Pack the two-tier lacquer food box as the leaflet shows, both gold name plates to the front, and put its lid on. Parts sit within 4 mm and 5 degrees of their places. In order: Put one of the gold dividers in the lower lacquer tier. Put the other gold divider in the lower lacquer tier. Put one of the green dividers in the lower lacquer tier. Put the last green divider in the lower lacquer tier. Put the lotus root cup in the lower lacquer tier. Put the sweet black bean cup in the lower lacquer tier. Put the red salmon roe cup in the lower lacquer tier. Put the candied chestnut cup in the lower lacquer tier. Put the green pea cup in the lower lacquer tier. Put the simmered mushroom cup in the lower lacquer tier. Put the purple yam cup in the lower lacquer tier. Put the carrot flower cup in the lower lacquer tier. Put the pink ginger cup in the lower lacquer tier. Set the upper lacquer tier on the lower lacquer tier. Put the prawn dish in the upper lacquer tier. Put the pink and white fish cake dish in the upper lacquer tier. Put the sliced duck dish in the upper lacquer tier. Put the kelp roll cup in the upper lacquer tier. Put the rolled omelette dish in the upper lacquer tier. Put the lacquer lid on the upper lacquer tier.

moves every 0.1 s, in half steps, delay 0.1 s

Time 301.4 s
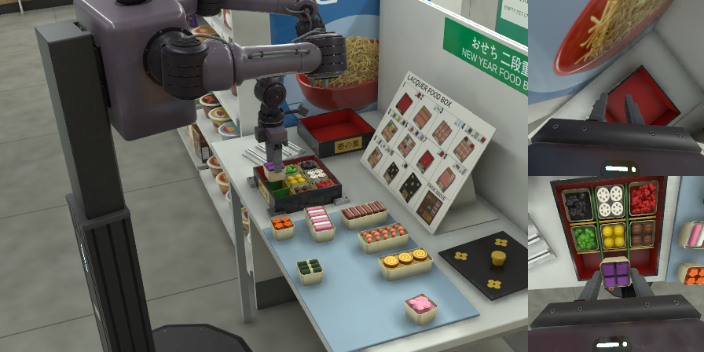C530 R498723644500600500532500405052e528624584 L535706743514595529589500455030e454622710

R501510497500502500500
R501524497
R499538498
R497544499
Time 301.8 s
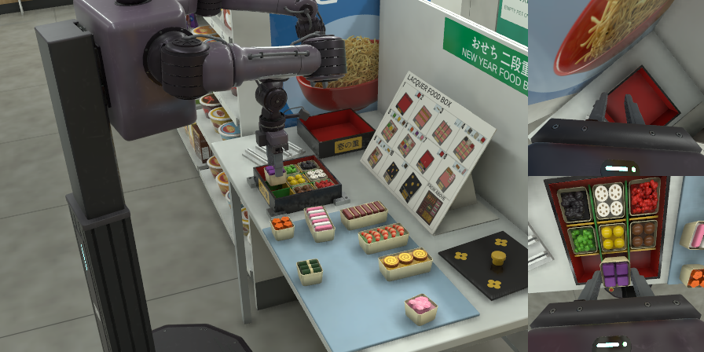C530 R498729645500600500531500405052e527627585 L535706743514595529589500455030e454622710

R497544499
R499534496
R499522496500500500506
hold
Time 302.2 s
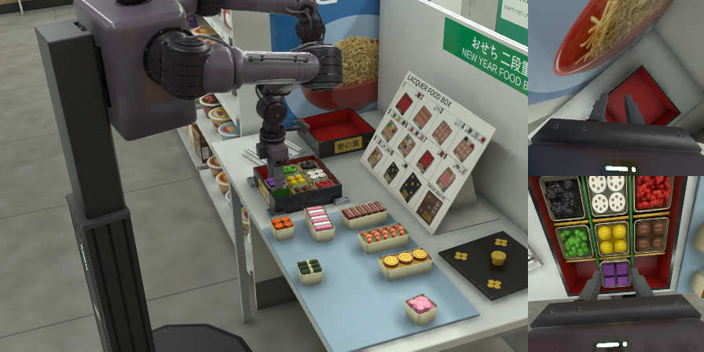C530 R498737644500600500531500405052e526632586 L535706743514595529589500455030e454622710

R499500498
hold
hold
hold
R499480498
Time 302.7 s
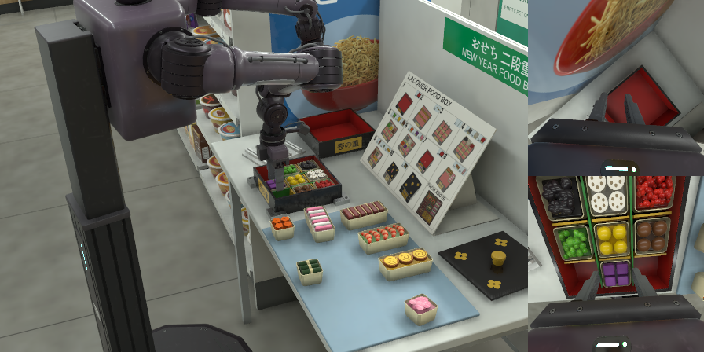C530 R498737645500600500531500405058e526632586 L535706743514595529589500455030e454622710

R500458494
R501446475
R500446452500502500500
R502466426
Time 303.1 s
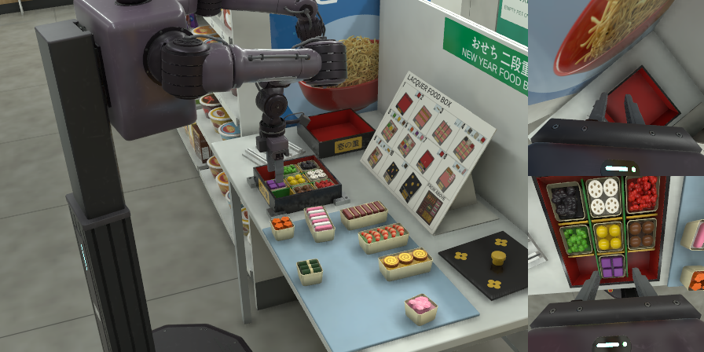C530 R498726639500600500531500405058e529626580 L535706743514595529589500455030e454622710

R504488411500504500503e522482428
R506498404
R504500405500502500504
R504500405500504500500
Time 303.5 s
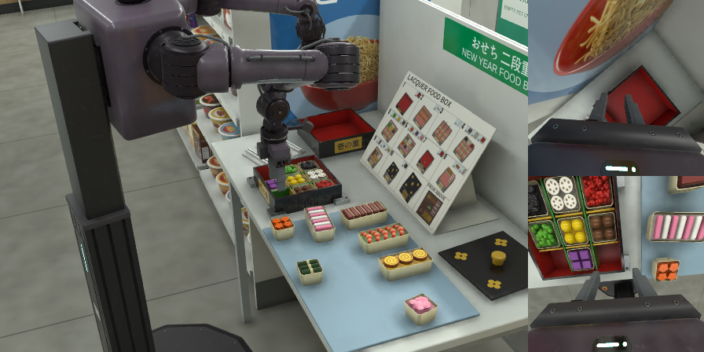C530 R500725619500600500529500404058e533623562 L535706742514595529589501455030e455621710

R504500406498504501505
R503500409498502501500
R502502420500502500500
R501506437
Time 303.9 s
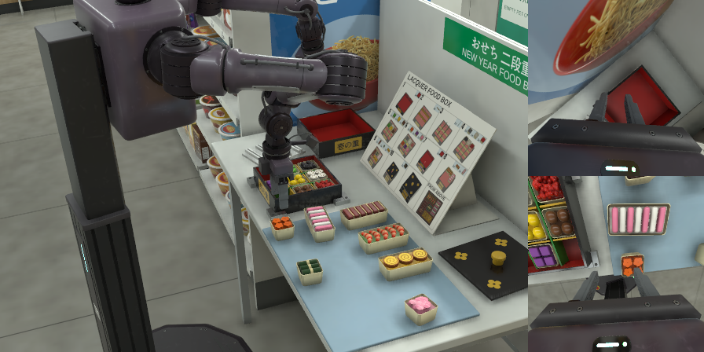C530 R501725600500600500526500404063e533622542 L535706742514595529589501455030e455621710

R500510458
R500508479
hold
hold
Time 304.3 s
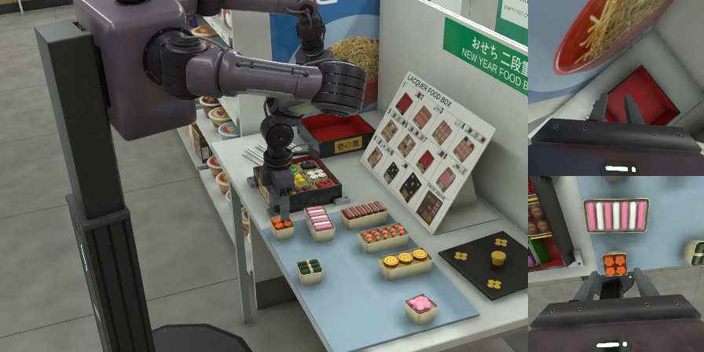C530 R501727594499600500526500404063e531623536 L535706742514595529589501455030e455621709

hold
hold
hold
R500506500e501498510
R500514500499500498500
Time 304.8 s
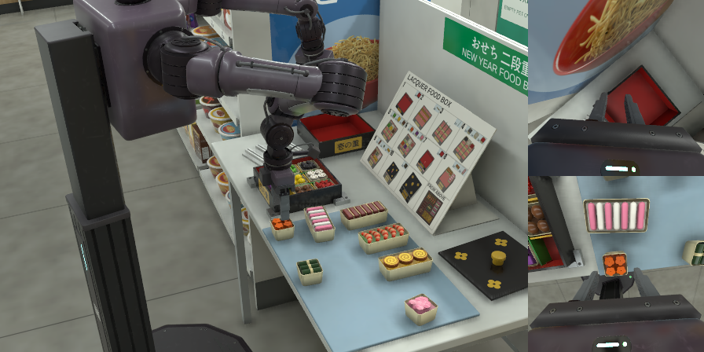C530 R501727594499600500526500404063e531623536 L535706742514595529589501455030e455621709

R501516502
R500516500500500500497
R498516501500498500496
R497516499
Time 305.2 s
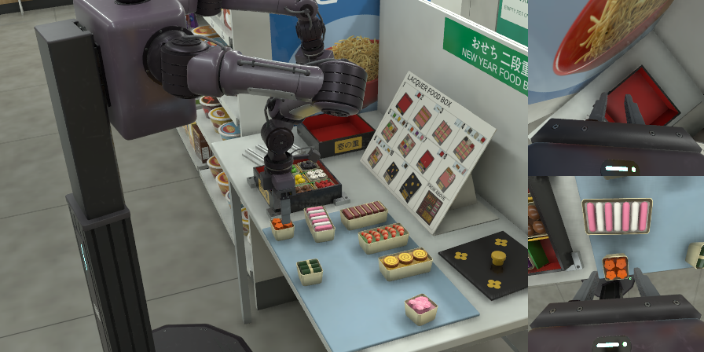C530 R502731594500600499526499404063e532624538 L535706742514595529589501455030e455621709

R497516499
R500516500502500499497
R500516500
R497514499500500500497
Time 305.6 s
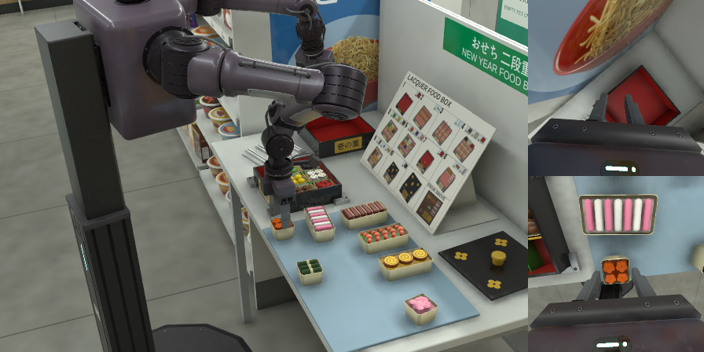C530 R502735594500600500527500404056e531627538 L535706742514595529589501455030e455621709

R497508499
R497502499500500500497
hold
hold
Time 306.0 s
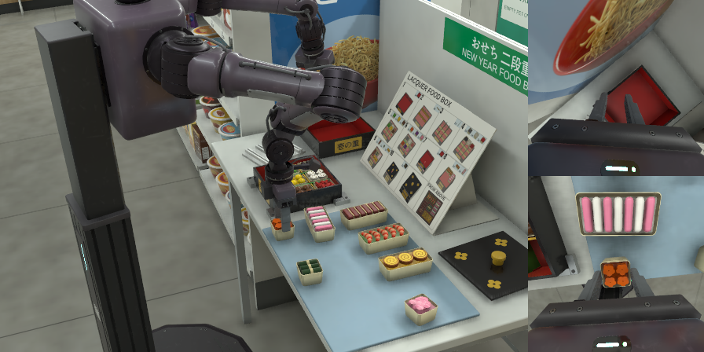C530 R502736594500600500527500404052e531627539 L535706742514595529589501455030e455621709

hold
hold
R500500500500500500496
R498500501500500500509
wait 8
R498474501
R499448503
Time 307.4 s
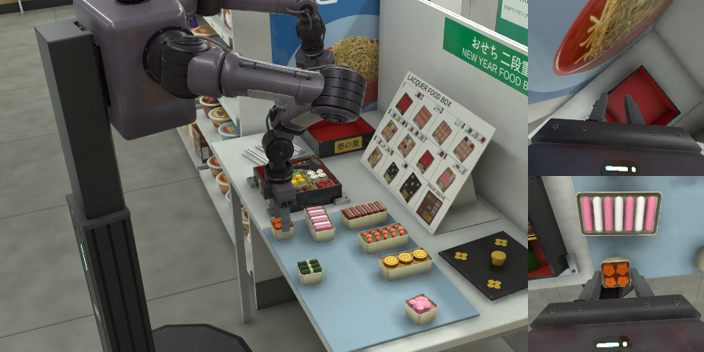C530 R502734595500600500527500404052e531626538 L535706742514595529589501455030e455621709

R498428513
R492422530e511456528
R490446562e514472571
R489478591500498500500
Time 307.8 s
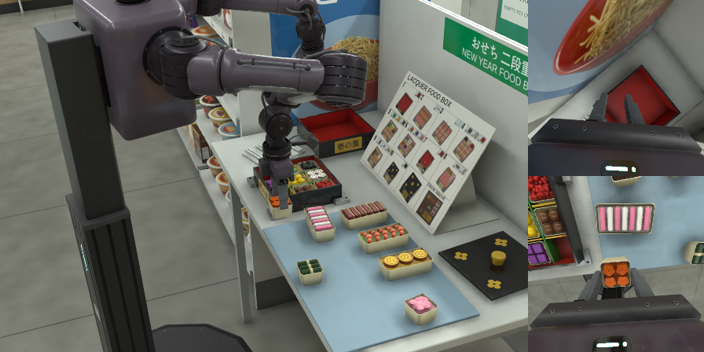C530 R501720602500600500527500404052e533619545 L535706742514595529589501455030e455621709

R486494603500496500500
R484498603
R483500601500498500500
R485500601
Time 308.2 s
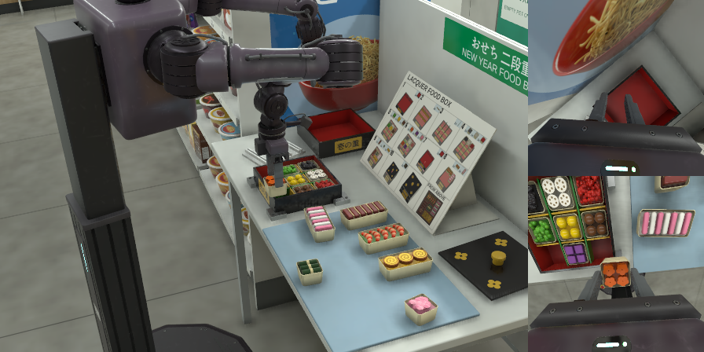C530 R498720625500600499529499404052e533621569 L535706743514595529589501455030e455621710

R485498601502498499500e477502593
R485498601
R487500598502498499500
R488502590502496499500
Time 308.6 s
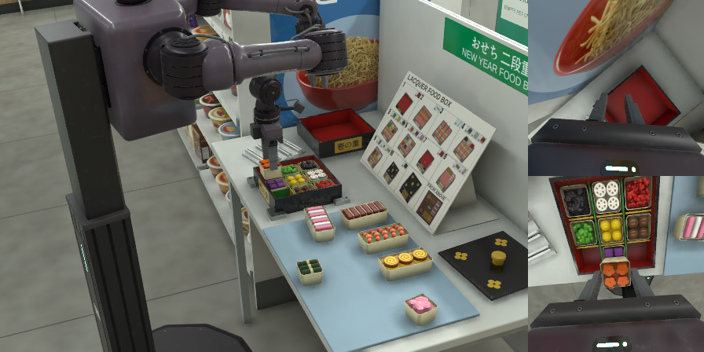C530 R494720648500600499531499405052e526623589 L535706743514595529589500455030e454622710

R492510568
R494518542
R497512516
R500502500
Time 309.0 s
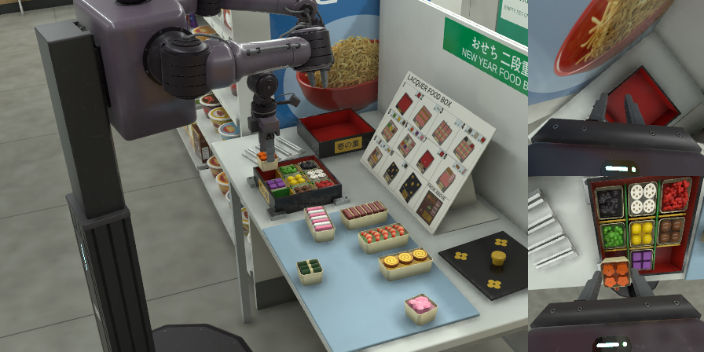C530 R493723659500600500532500405052e520625598 L535706743514595529589500455030e454621710

hold
hold
hold
hold
R499504496
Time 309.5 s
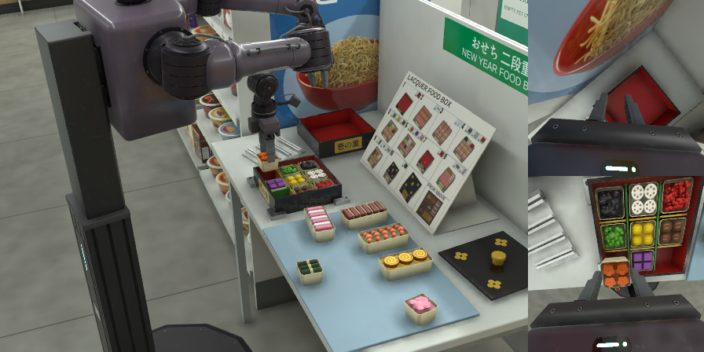C530 R493723659500600500532500405052e521625597 L535706743514595529589500455030e454622710

R499510496
R499518496
R499524496
R499530496
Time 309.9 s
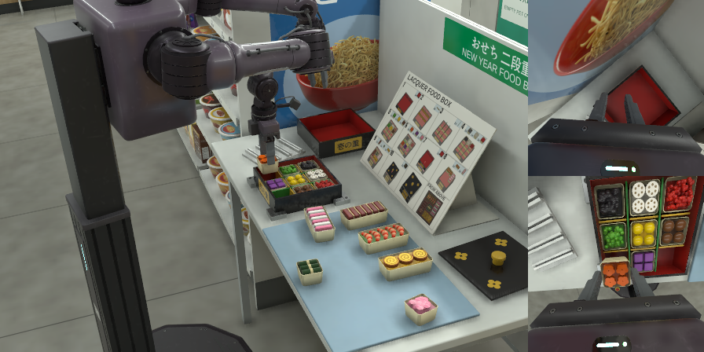C530 R493726659500600500532500405052e520627598 L535706743514595529589500455030e454622710

R499532496
R499524498500500500500
R499514498500500500510
R499506496500500500506
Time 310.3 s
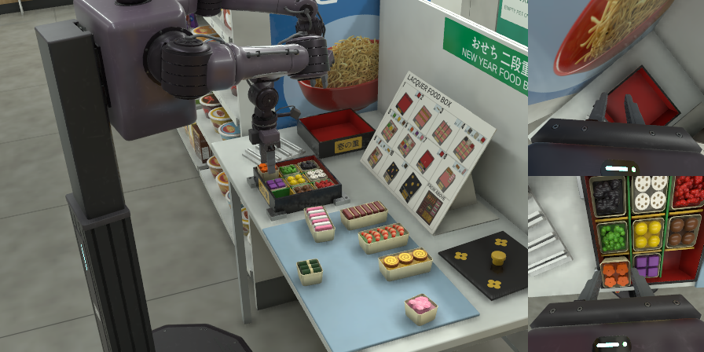C530 R493733659500600500532500405052e519630598 L535706743514595529589500455030e454622710

hold
R499498498
hold
hold
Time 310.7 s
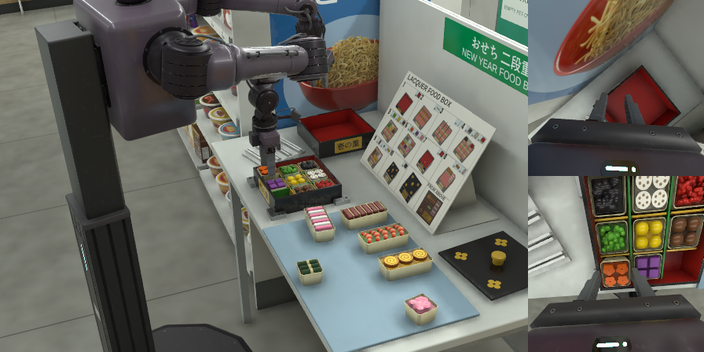C530 R493733659500600500532500405058e519631598 L535706743514595529589500455030e454622710

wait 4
R499498496
hold
R501498496
hold
hold
R502476493
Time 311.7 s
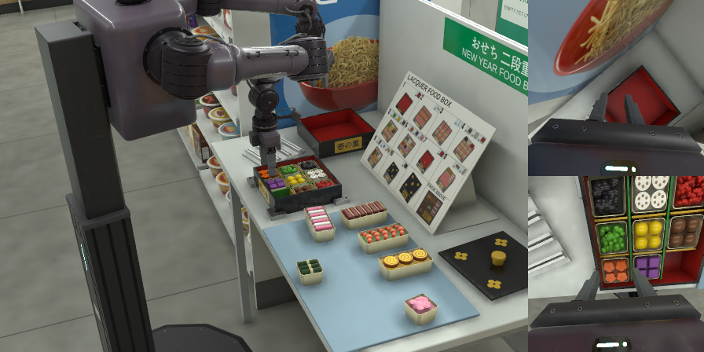C530 R493733659500600500532500405058e519631598 L535706743514595529589500455030e454622710

R507456483500502500500
R521460454500510500500
R534474427500520500500e540480433
R544488411500524500500e540484421
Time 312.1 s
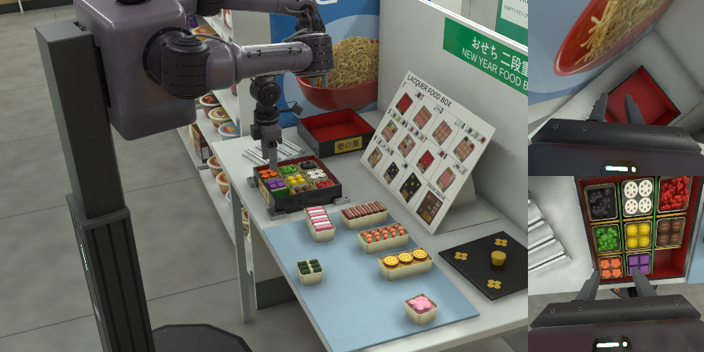C530 R496726652500600500527500404058e526626589 L535706743514595529589500455030e455621710

R549496407500524500500
R547500408500524500500
R545500409500524500500
R547500408498526501500
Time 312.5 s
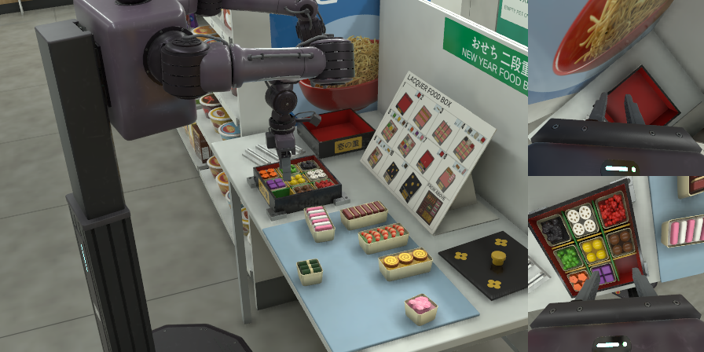C530 R507725632500600500508500400058e533624567 L535706742514595529589501455030e455621710

R547498408498526501500
R547498408500524500500
R547500408500524500503e494486408
R547500408500524500500
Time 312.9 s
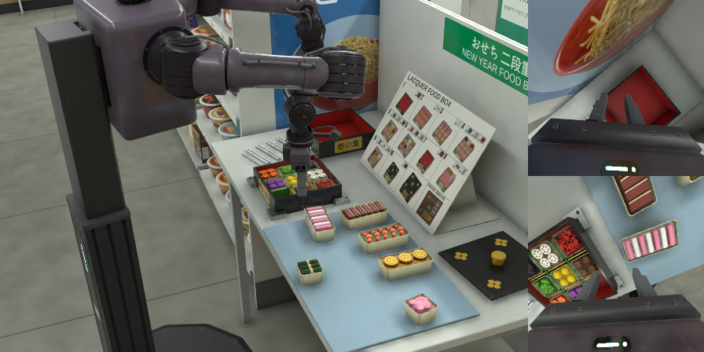C530 R518725612500600500488500401058e533622545 L535706742514595529589500455030e454621710

R547500410500524500500
R546500410500524500500
R545502409497524499500
R547502408497526499500
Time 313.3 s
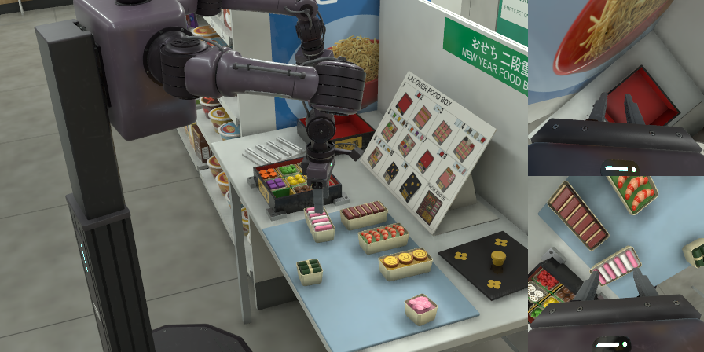C530 R529725592500600500470500405061e527620524 L535706742514595529589501455030e455621710

R547500410500526500500e465490435
R547500410500524500500e465488442
R546500410500524500500
R546500410500524500500
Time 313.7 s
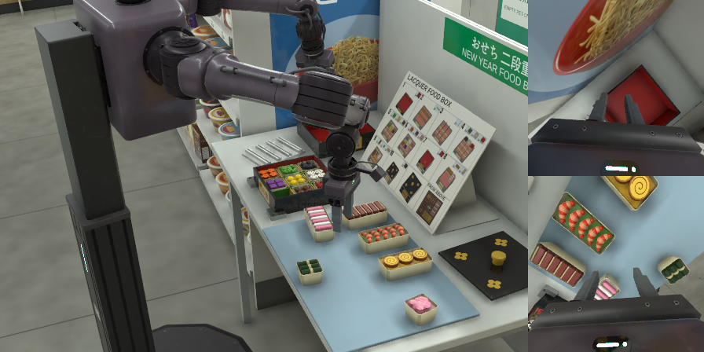C530 R540726571500600500452500412061e518619509 L535706742514595529589501455030e455622710

R546500410500526500500
R546500410497526499500
R546500410497524499500
R546500410500524500500
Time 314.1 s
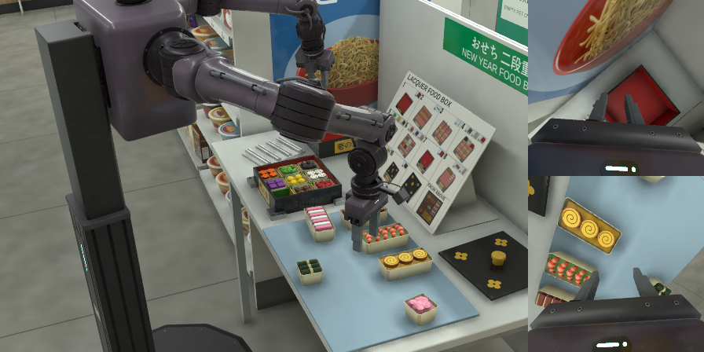C530 R551726551500600500435499424061e511619501 L535706742514595529589501455030e455622709

R546500410500524500500
R546498410499524498500
R544498413499526498500
R542500414500524500500e508498506
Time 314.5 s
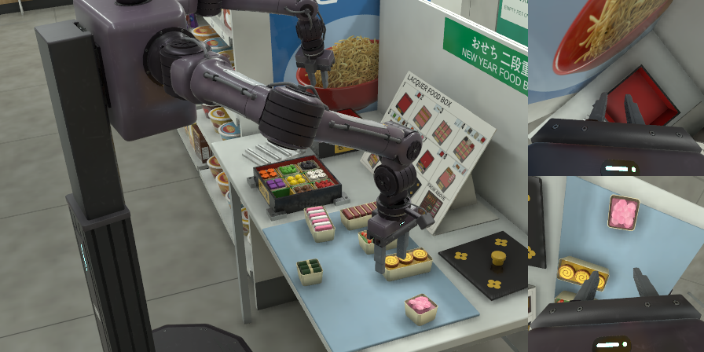C530 R562726531500600500422500437061e507619498 L536706742514595529589501455030e455622709

R540500421500522500500e514496512
R535498437499516498500
R522498457497508499500
R508496479
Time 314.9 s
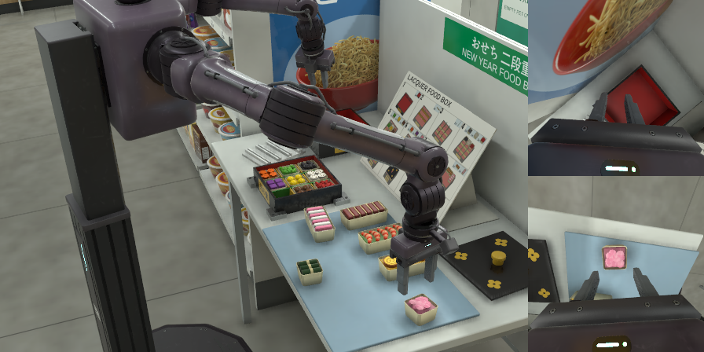C530 R571727515500600500414500449061e509619499 L536706742514595529589501455030e455621709

R500496494
hold
hold
hold
hold
